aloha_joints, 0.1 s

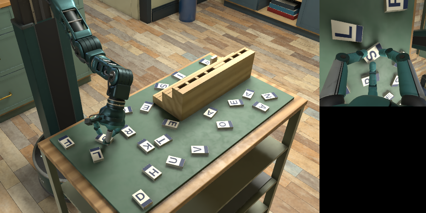R joints 12 59 43 -28 -82 -157, 620 -188 891, -32 -11 -94, -72 67 17, 33, tips 0 -24 153, 23 13 153, -22 12 153. Torso joints 610. Base. Camera 1410 -696 1776, -55 55 -63, 70 71 0
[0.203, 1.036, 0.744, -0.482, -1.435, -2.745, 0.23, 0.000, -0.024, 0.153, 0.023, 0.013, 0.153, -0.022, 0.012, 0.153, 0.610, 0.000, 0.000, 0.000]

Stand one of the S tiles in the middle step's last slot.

[0.203, 1.037, 0.741, -0.483, -1.433, -2.743, 0.15, 0.000, -0.017, 0.150, 0.013, 0.007, 0.148, -0.012, 0.007, 0.148, 0.610, 0.000, 0.000, 0.000]
